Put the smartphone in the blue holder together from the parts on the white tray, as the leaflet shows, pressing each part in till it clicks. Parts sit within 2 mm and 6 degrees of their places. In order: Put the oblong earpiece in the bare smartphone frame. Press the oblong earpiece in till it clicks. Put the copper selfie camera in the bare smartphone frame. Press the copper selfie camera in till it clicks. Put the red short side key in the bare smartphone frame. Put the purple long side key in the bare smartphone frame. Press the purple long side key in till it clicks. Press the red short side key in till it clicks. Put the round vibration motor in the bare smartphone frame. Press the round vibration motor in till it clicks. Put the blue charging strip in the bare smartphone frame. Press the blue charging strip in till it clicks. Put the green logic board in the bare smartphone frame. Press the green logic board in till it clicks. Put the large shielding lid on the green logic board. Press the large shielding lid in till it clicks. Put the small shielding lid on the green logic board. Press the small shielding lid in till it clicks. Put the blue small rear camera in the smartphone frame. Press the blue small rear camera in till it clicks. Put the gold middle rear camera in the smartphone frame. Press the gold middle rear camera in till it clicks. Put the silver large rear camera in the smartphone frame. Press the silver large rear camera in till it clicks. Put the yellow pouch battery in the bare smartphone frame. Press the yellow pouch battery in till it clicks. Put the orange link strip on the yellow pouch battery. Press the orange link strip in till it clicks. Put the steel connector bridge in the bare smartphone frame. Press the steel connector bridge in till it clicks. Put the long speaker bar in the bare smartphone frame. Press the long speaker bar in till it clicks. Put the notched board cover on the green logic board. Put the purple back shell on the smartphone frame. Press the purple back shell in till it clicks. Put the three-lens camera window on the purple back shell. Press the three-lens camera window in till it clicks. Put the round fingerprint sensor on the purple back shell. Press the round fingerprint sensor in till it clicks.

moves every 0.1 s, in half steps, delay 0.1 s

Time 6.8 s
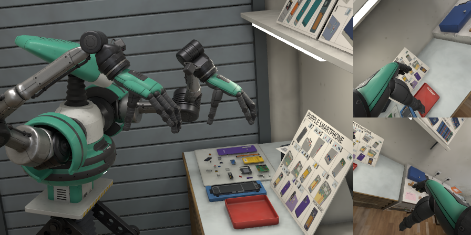C516 R480590549499600500597501475096t515488623i521606624m504606625r487607622l472604602e384584558 L530615633499600501403499525096t515512623i521394624m504394625r487393622l472396602e499619705

hold
hold
hold
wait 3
Li499500500m500504500
Li498500500m500524497r500516501l500505502
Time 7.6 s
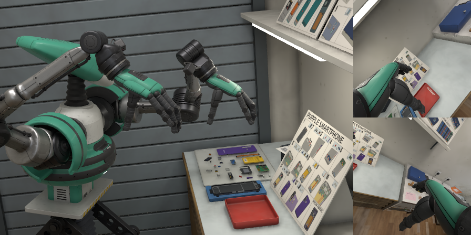C516 R480590549499600500597501475096t515488623i521606624m504606625r487607622l472604602e384584558 L530615633499600501403499525096t515512623i521394624m504394625r487393622l472396602e499619705

Li496500500m501550480r500544493l502529507
Li495500500m502554456r502561465l506557491
Lm502532457r503546448l507557463
Lm501511475r502518459l504531455
Lr501503483l500507469
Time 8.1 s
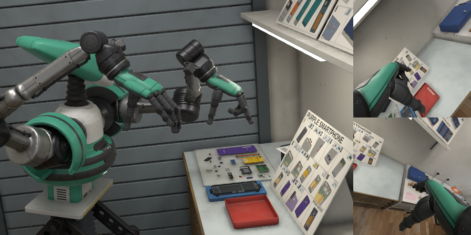C516 R480590549499600500597501476096t515488623i521606624m504606625r487607622l472604602e384584558 L530615633499600501403499525072t515512623i516395624m506454585r489458588l478455592e499619705

Lm500501495l500500490
L499500501t500499501i500502501r500500495l501499495
L498516517500494500500t500493501i500507501e507504522
L496536537500488500500t500488501i500512501e514506550
L497556560500478500500t500486501i500512497e516508577
